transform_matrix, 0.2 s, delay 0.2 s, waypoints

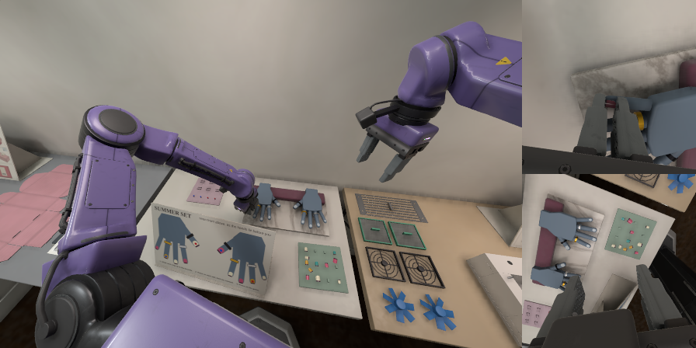R 498 -96 423, 0 0 -100, -71 -71 1, 60. L 466 233 68, 14 -1 -99, 98 -11 14, 12. Base. Camera 124 32 705, 63 27 -73, 40 -92 0
right matrix: 0.708 -0.706 -0.005 0.498 -0.706 -0.708 -0.002 -0.096 -0.002 0.005 -1.000 0.423; gripper: 0.060
left matrix: 0.114 0.983 0.142 0.466 0.993 -0.114 -0.010 0.233 0.006 0.142 -0.990 0.068; gripper: 0.012
base: 0.000 0.000 0.000

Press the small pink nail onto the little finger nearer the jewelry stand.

right matrix: 0.708 -0.706 -0.005 0.498 -0.706 -0.708 -0.002 -0.097 -0.002 0.005 -1.000 0.423
left matrix: 0.119 0.984 0.136 0.466 0.993 -0.117 -0.021 0.233 -0.005 0.138 -0.990 0.068; gripper: 0.017
base: 0.001 0.000 0.000
